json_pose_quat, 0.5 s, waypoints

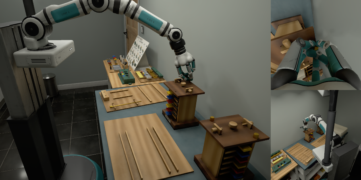R 871 -22 243, 41 -9 -91, 60 -72 34, 14, tips 0 -15 145, 12 -5 149, -10 -13 117, -8 10 149, -15 -5 145. Base. Camera 592 -1014 647, -2 90 -44, 100 2 -1
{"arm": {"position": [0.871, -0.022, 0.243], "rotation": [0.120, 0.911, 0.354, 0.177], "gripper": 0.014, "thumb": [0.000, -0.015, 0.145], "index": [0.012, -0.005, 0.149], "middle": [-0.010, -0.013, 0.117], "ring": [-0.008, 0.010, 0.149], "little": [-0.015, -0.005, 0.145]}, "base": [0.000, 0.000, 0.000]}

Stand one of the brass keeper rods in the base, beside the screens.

{"arm": {"position": [0.871, -0.022, 0.235], "gripper": 0.000, "thumb": [0.000, -0.012, 0.144], "index": [-0.005, 0.003, 0.138], "middle": [-0.010, -0.014, 0.117], "ring": [0.006, -0.005, 0.137], "little": [-0.014, -0.005, 0.145]}}
